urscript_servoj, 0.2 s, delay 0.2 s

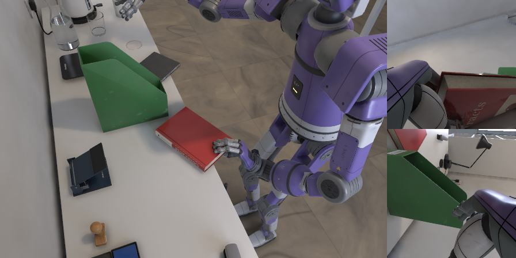R joints 47 55 20 69 97 -97 -123, 487 -488 1203, 84 10 -53, -9 99 6, 96, tips 15 -12 123, 21 106 124, 4 106 125, -12 107 122. L joints 16 24 -76 76 -132 -84 143, 309 6 917, 92 -38 0, 0 1 -100, 26, tips 15 -25 124, 21 -66 125, 3 -66 125, -13 -67 122. Torso joints 524. Camera 609 569 1784, -23 -60 -77, -94 34 1
servoj([0.8219, 0.9549, 0.3526, 1.2018, 1.6999, -1.6935, -2.1472]) # right
rq_move(0) # right
set_thumb([0.015, -0.012, 0.123]) # right
set_index([0.021, 0.106, 0.124]) # right
set_middle([0.004, 0.106, 0.125]) # right
set_ring([-0.012, 0.107, 0.122]) # right
servoj([0.2806, 0.4256, -1.3190, 1.3336, -2.2963, -1.4712, 2.5003]) # left
rq_move(187) # left
set_thumb([0.015, -0.025, 0.124]) # left
set_index([0.021, -0.066, 0.125]) # left
set_middle([0.003, -0.066, 0.125]) # left
set_ring([-0.013, -0.067, 0.122]) # left
set_torso([0.524])

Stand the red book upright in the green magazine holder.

servoj([0.8651, 0.9107, 0.2928, 1.2948, 1.6642, -1.6358, -2.0445]) # right
rq_move(62) # right
set_thumb([0.015, 0.003, 0.124]) # right
set_index([0.021, 0.088, 0.125]) # right
set_middle([0.004, 0.089, 0.125]) # right
set_ring([-0.012, 0.090, 0.122]) # right
servoj([0.2454, 0.5856, -1.2829, 1.7125, -2.1904, -1.1634, 2.2272]) # left
rq_move(225) # left
set_thumb([0.019, -0.062, 0.109]) # left
set_index([0.020, -0.045, 0.117]) # left
set_middle([0.004, -0.055, 0.121]) # left
set_ring([-0.013, -0.060, 0.120]) # left
